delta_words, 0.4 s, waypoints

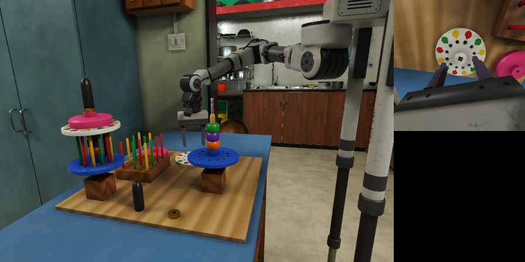R -22 286 930, 1 100 -2, -100 0 -7, 60. Base. Camera 1172, -1 25 97, 100 4 0

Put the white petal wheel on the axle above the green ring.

R left 2 down 15 away 5 tipaway 1
